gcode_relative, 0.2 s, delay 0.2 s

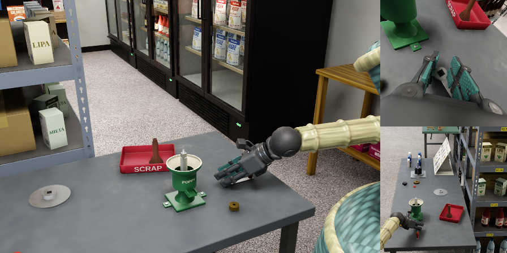R 687 -202 36, 65 41 -64, 55 -84 1, 29. Camera -78 490 664, 74 -54 -41, -59 -80 -1

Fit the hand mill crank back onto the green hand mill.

G91 G1 X0.6 Y0.3 Z2.9 A0.0 B0.0 C0.0 S0.0
